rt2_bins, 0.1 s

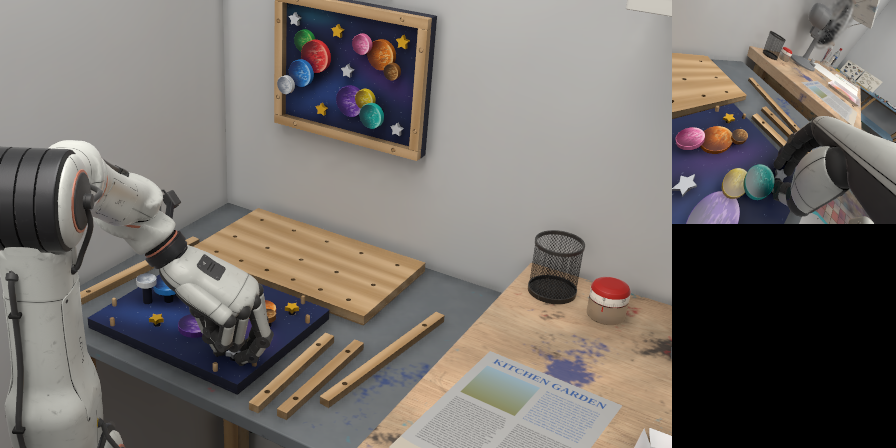R 463 83 44, 10 2 -99, 33 -94 1, 18, tips 21 48 175, 33 87 177, 8 87 177, -14 61 80, -31 59 72. Base. Camera -470 -688 886, 75 47 -46, 55 -84 3

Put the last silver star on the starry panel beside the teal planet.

0 128 128 128 128 128 128 219 128 128 128 128 128 128 128 128 128 128 128 128 128 128 128 128 128 128
